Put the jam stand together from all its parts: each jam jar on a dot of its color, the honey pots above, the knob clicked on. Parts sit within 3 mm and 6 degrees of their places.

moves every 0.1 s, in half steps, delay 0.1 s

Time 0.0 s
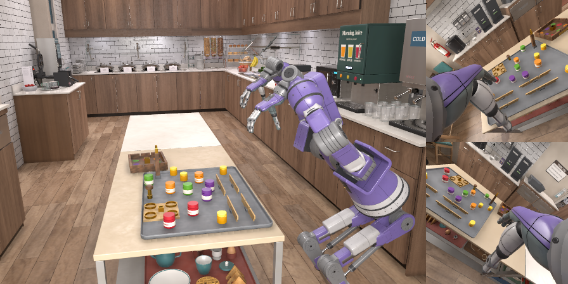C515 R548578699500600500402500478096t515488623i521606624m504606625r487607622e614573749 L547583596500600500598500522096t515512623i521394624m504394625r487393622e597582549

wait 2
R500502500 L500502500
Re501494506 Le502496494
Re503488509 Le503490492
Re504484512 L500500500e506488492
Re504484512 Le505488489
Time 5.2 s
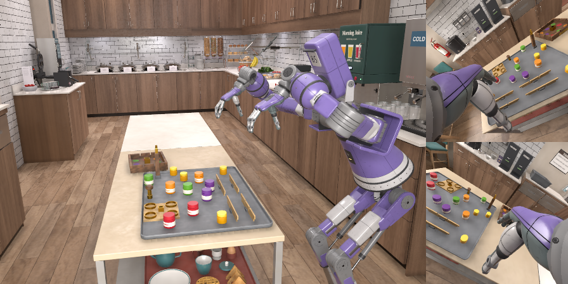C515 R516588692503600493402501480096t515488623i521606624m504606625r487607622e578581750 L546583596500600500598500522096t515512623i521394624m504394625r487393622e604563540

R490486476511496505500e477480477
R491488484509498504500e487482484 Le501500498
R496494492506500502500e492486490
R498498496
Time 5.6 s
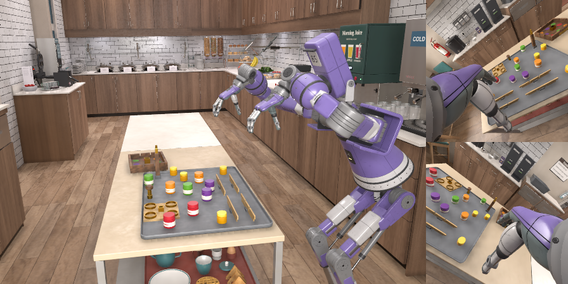C515 R514586689501600500402501478096t515488623i521606624m504606625r487607622e575577746 L546583596500600500598500522096t515512623i521394624m504394625r487393622e604563540

hold
R500500500
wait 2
B501498502
B503494506
B505489512
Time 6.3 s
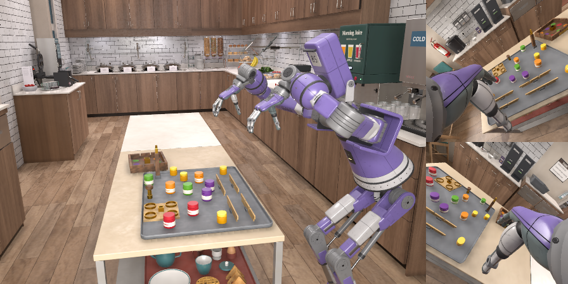C515 R514586688500600500402500478096t515488623i521606624m504606625r487607622e573577746 L547583596500600500597500522096t515512623i521394624m504394625r487393622e604563540

B507485517
B509480522
B511476526
B513473530
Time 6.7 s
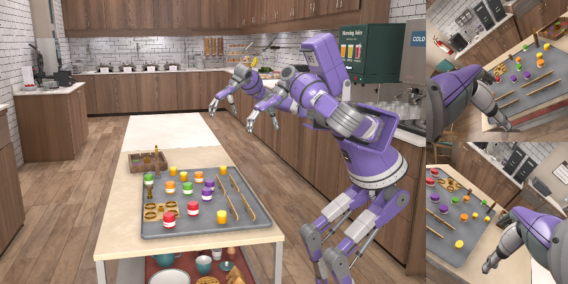C515 R506586686500600500404500472096t515488623i521606624m504606625r487607622e562577748 L545583596500600500596500529096t515512623i521394624m504394625r487393622e606563544

B515470533
B516467536
B517465539
B518463541
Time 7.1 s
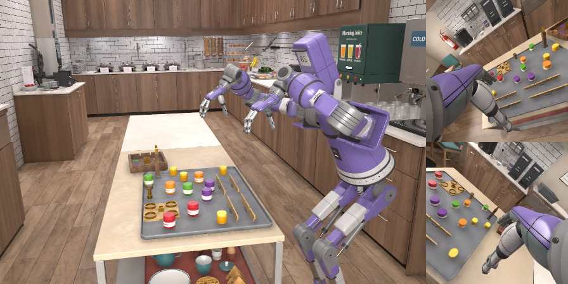C515 R493586681501600500408501462096t515488623i521606624m504606625r487607622e543577748 L541583596500600500592500538096t515512623i521394624m504394625r487393622e608563550

B519462542
B519462542
B518463542
B518464541
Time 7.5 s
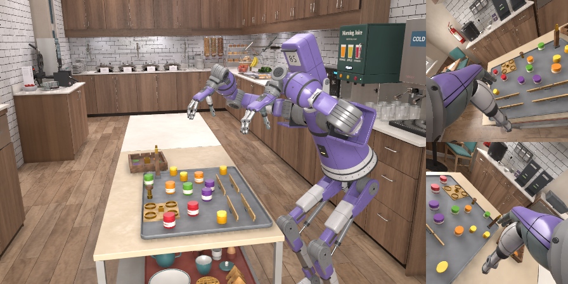C515 R479586674501600500413501451096t515488623i521606624m504606625r487607622e520577746 L537583595500600500587500550096t515512623i521394624m504394625r487393622e609563558

B518464540
B517466537
B515469534
B513471532
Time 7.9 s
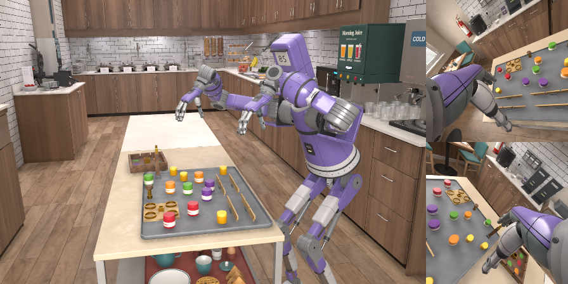C515 R468586667501600500418501442096t515488623i521606624m504606625r487607622e500577742 L533583594500600500582500558096t515512623i521394624m504394625r487393622e609563565

B512474529
B510478524
B509482520
B506487515
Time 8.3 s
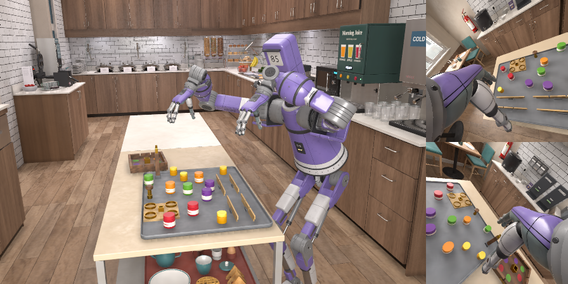C515 R460586660501600500423501436096t515488623i521606624m504606625r487607622e487577738 L531583593500600500577500564096t515512623i521394624m504394625r487393622e609563570

B504492510
hold
hold
hold
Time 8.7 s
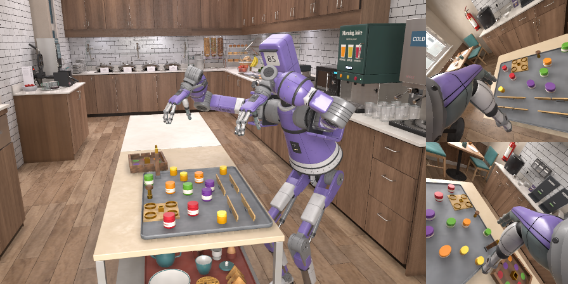C515 R458586658501600500425501434096t515488623i521606624m504606625r487607622e484577737 L531583592500600500575500566096t515512623i521394624m504394625r487393622e609563571

hold
Ri501500500r500495501
Rm501500500r500472499
Ri502500500m502500500r501440477
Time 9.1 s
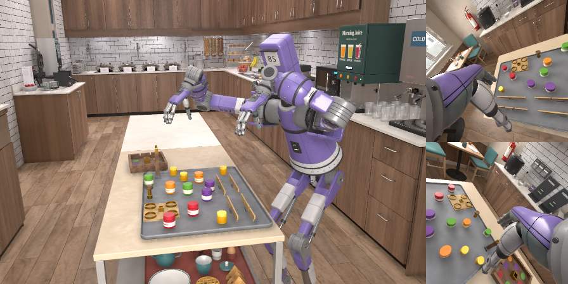C515 R458586658501600500425500434096t515488623i522605624m504606625r488603622e484577737 L531583592500600500575500566096t515512623i521394624m504394625r487393622e609563571

Rr502441452
Rr505467451
Rr502492468
Rr500500488
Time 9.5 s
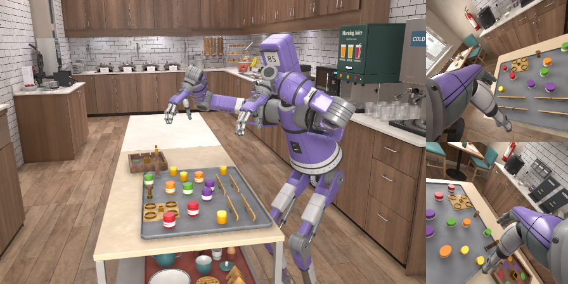C515 R458586658501600500425500434096t515488623i523606624m506606625r490541572e484577737 L531583592500600500575500566096t515512623i521394624m504394625r487393622e609563571

Rr500500495
R503502499t500504501i501493501m500496500 L504500498
R508508496500502500500t500510501i501487501m500490500 L512500493
R516518491500506500500t500511501i500486501m500488500 L526500486
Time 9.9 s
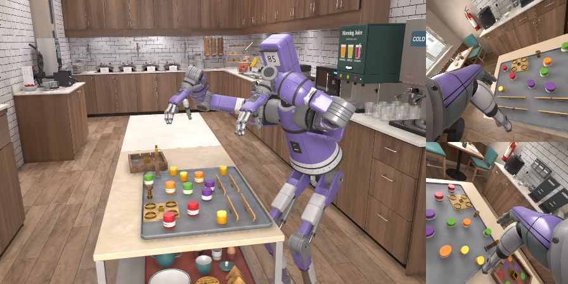C515 R459586657501600500424500435093t515492624i524598625m506602625r490541567e484577737 L532583592500600500575500566096t515512623i521394624m504394625r487393622e610564570

R529532486500510500500t500513500i500488500m500488500 L545500477
R540544481500514500500t500512500i500489500m500488500 L564500466
R546552478500518500500t500513500i500489500m500488500 L583500457
R549556478500518500500t500514500i500489500m500488500 L593500449
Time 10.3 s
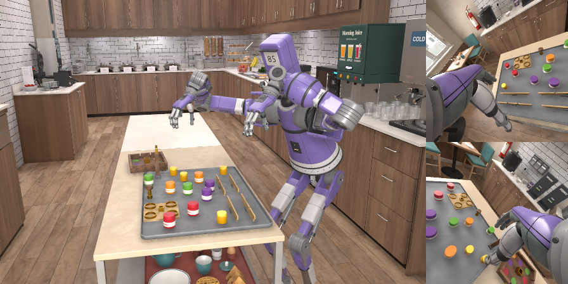C515 R466595654500600500418500442062t515508624i524583626m506586625r490541567e483580736 L545583585500600500575500566096t515512623i521394624m504394625r487393622e623567568

R550558476500518500500t500512500i500488500m501488500 L599500447
R550556476500518500500t500510500i500488500m501488500 L601500448e615522516
R550556476500518500500t500509500i500487500m500488500 L601500448e610522524
R550556476500518500500t500509500i500494500m500488500 L599500447
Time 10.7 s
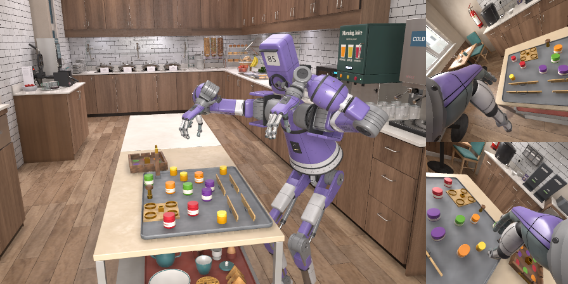C515 R477607649500600500411500454033t515521624i524568626m507571625r490541567e482583730 L566583574500600500575500566096t515512623i521394624m504394625r487393622e647573571

R550556476501518498500t500510500i500494500m500495500 L596502447
R550556476501518498500t500503500m500494500e495508451 L591500451
R549556478500518500500t500504500e496496456 L575500461
R549556478500518500500t500502499i500497499m500498499r500500499e499486448 L557500469
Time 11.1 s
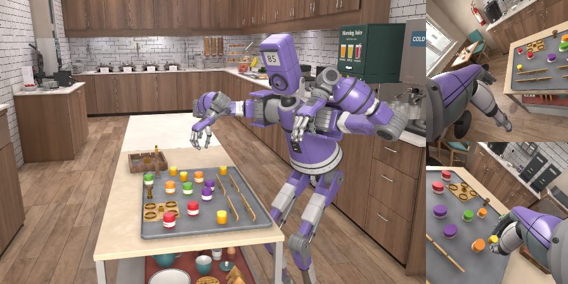C515 R488619644500600500406500466019t515529624i524562626m506563626r490541567e481585721 L585583564500600500575500566096t515512623i521394624m504394625r487393622e664578578

R547556477500518500500t501511497i499494498m500495498r500500498e501484442 L550500473
R547558477500520500500t500502500i500500499m500499500r500499500e505484433 L551500472
R546558478500520500500t500504499i500498499m500497499r500500499e506484434 L550500473
R542558480500516500500t500508497i499496499m499495498r500500497e506484441 L542500478
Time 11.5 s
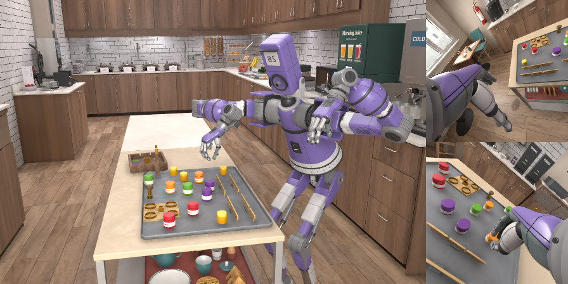C515 R496630640500600500402500478010t516534623i523559624m506560625r490540566e481582708 L594583559500600500575500566096t515512623i521394624m504394625r487393622e672581584

R528554488t499498501i500502501m500502501r500500501e506488458 L522500489
R514544493r500500502e505496475 L507500497
R505534496r500500502e503494488 L500500500
R501520498t500497501e503494492
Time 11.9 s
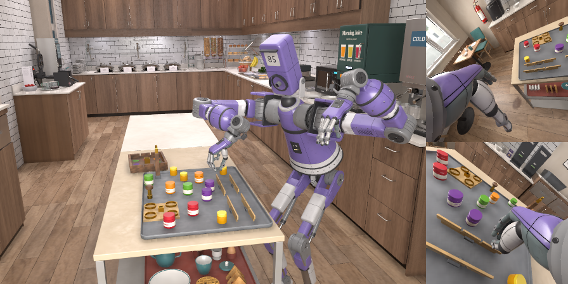C515 R502641637500600500401500483013t515533624i524561625m506562625r490540566e482580701 L598583557500600500575500566096t515512623i521394624m504394625r487393622e673582585

R500510500
R502506501501500498500
hold
hold
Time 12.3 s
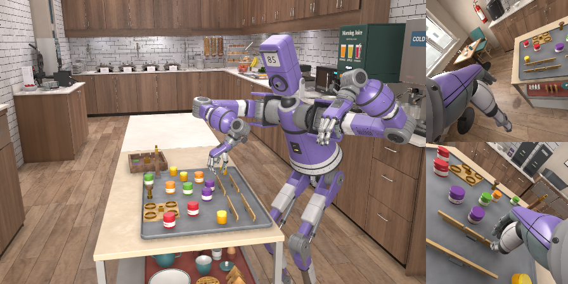C515 R502642637500600500401500483015t515532624i524561625m506562626r490540566e482580701 L598583557500600500575500566096t515512623i521394624m504394625r487393622e673582584

hold
R497508501
R497516501
R497528501
R500534500t500504500i500498500m500497500
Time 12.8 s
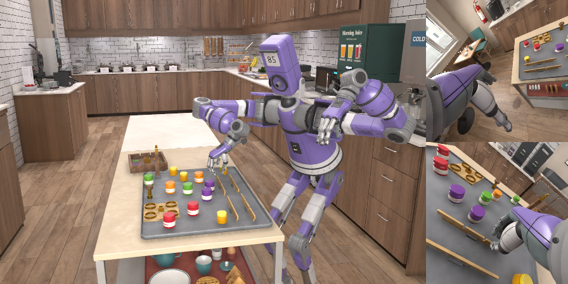C515 R501644637500600500401500483015t515532624i524561625m506562626r490540566e482582701 L598583557500600500575500566096t515512623i521394624m504394625r487393622e673582585

R500532500t500506500i500496500m500494500
R500522500i500495500
R500512500t500505500i500495500m500494500
R500504500t500505500i500495500m500494500
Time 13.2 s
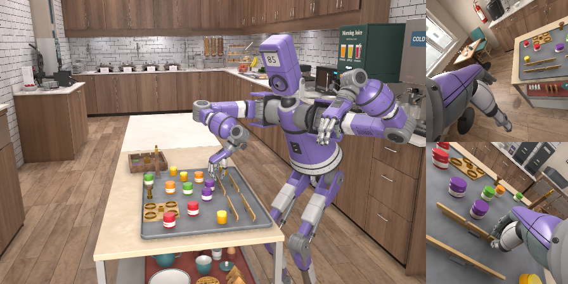C515 R501650637500600500401500483005t515537625i524557625m506557626r490540566e482585700 L598583557500600500575500566096t515512623i521394624m504394625r487393622e673582585

Rt500501500i500495500m500499500
Rt500502499i500497500m500498499
R500498500t501509497i499498498m499496497r500500499
R500490500t502515495i499496498m499493497r500500497
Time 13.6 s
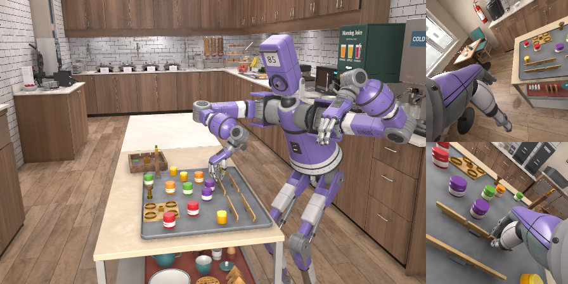C515 R501650637500600500401500483003t515537625i524554626m507555626r490540566e482585700 L598583557500600500575500566096t515512623i521394624m504394625r487393622e673582585

R499478502t502518494i498494497m499492496
R495458504r500500497e498472513
R487440513t502515494i498493497r500500497e499462523
R464436531e495458557
